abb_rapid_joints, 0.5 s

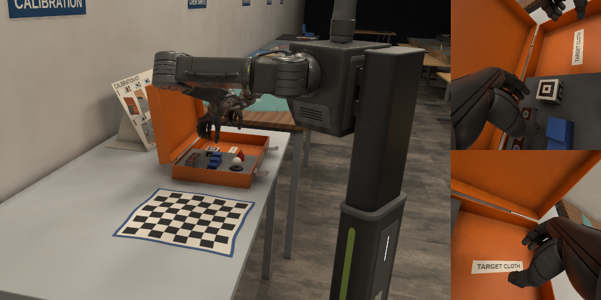R joints 73 41 -89 107 38 -73 78, 548 -125 928, 0 0 -100, 100 -5 0, 46, tips 13 10 105, 18 68 105, 3 69 105, -10 69 102, -23 70 92. L joints 90 35 -113 117 40 -61 85, 486 55 926, 0 0 -100, -96 28 0, 46, tips 13 -10 104, 18 -69 105, 4 -68 105, -11 -69 102, -23 -70 92. Torso joints 760. Base. Camera -585 1124 1402, 65 -69 -32, -72 -69 4
T_ROB_R: MoveAbsJ [72.6,40.7,-89.2,107.3,37.8,-73.0,77.5], vmax, fine, tool0;
T_ROB_R: g_MoveTo 45.9;
T_ROB_R: Set_thumb [12.5,10.2,104.7];
T_ROB_R: Set_index [17.6,68.4,105.1];
T_ROB_R: Set_middle [3.3,68.8,105.2];
T_ROB_R: Set_ring [-10.5,69.0,102.2];
T_ROB_R: Set_little [-23.0,70.4,92.2];
T_ROB_L: MoveAbsJ [90.2,34.6,-112.7,117.0,39.8,-60.7,85.1], vmax, fine, tool0;
T_ROB_L: g_MoveTo 46.1;
T_ROB_L: Set_thumb [12.6,-10.0,104.2];
T_ROB_L: Set_index [18.0,-68.8,105.3];
T_ROB_L: Set_middle [3.7,-68.5,104.9];
T_ROB_L: Set_ring [-10.5,-69.2,102.0];
T_ROB_L: Set_little [-23.4,-70.4,91.6];
Set_torso [760.1];
Set_base [0.0,0.0,0.0];

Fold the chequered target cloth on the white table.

T_ROB_R: MoveAbsJ [72.6,40.8,-89.2,107.9,37.6,-73.5,77.9], vmax, fine, tool0;
T_ROB_R: g_MoveTo 46.1;
T_ROB_R: Set_thumb [12.5,9.6,104.7];
T_ROB_R: Set_index [18.1,68.8,105.1];
T_ROB_R: Set_middle [3.4,68.2,105.3];
T_ROB_R: Set_ring [-10.5,69.2,102.2];
T_ROB_R: Set_little [-22.9,70.4,92.2];
T_ROB_L: MoveAbsJ [90.3,35.0,-112.7,117.7,39.5,-61.0,85.4], vmax, fine, tool0;
T_ROB_L: g_MoveTo 46.2;
T_ROB_L: Set_thumb [12.7,-9.8,104.2];
T_ROB_L: Set_index [17.9,-69.0,105.3];
T_ROB_L: Set_middle [3.8,-68.6,104.9];
T_ROB_L: Set_ring [-10.5,-69.4,102.0];
T_ROB_L: Set_little [-23.5,-70.5,91.6];
Set_base [-54.1,30.7,8.6];
